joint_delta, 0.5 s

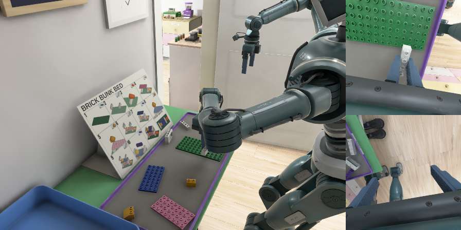R joints -29 129 30 120 118 -69 44, 380 -276 229, 0 0 -100, 0 -100 0, 110. L joints 79 58 -95 122 -102 81 -26, 367 219 70, -1 0 -100, -100 3 0, 14. Torso joints 390. Base. Camera 54 998 675, 45 -75 -49, -86 -51 -1

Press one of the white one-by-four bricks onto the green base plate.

L473399472514452492671494 B500500500
